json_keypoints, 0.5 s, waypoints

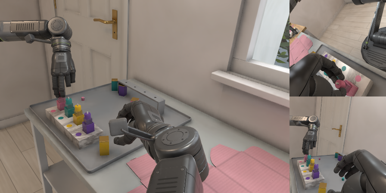R 430 -184 159, -9 71 -70, 66 57 50, 36, tips 15 21 124, 21 72 125, 4 72 125, -12 73 122, -28 75 109. L 457 195 100, 0 -1 -100, 45 89 -1, 15, tips 16 -32 124, 25 -61 126, 6 -62 125, -10 -42 56, -22 -42 51. Base. Camera 149 -551 472, 62 65 -44, 74 -68 5
{"right": {"points": [440.7, -269.6, 242.6, 411.9, -200.5, 144.6, 449.0, -168.4, 172.6], "thumb": [15.0, 20.9, 124.5], "index": [21.0, 72.4, 125.4], "middle": [4.1, 72.3, 125.4], "ring": [-12.4, 73.0, 121.7], "little": [-27.6, 74.8, 109.4]}, "left": {"points": [458.0, 195.1, 220.1, 465.3, 210.0, 100.0, 449.6, 179.0, 100.2], "thumb": [15.6, -31.7, 124.4], "index": [24.5, -60.9, 125.7], "middle": [6.0, -62.1, 125.0], "ring": [-10.0, -42.4, 55.8], "little": [-21.9, -41.7, 50.6]}, "base": [0.0, 0.0, 0.000]}

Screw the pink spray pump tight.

{"right": {"points": [440.6, -269.4, 242.6, 411.8, -200.3, 144.6, 449.0, -168.1, 172.7], "thumb": [15.1, 20.5, 124.5], "index": [20.9, 71.9, 125.7], "ring": [-12.5, 72.9, 121.8], "little": [-27.5, 75.1, 109.4]}, "left": {"points": [457.6, 195.7, 219.3, 451.1, 215.4, 99.4, 463.5, 176.3, 99.3], "thumb": [15.5, -28.3, 124.4], "index": [24.6, -64.2, 125.7], "middle": [6.0, -65.0, 125.0], "ring": [-10.1, -42.4, 55.7], "little": [-21.3, -41.2, 51.3]}}
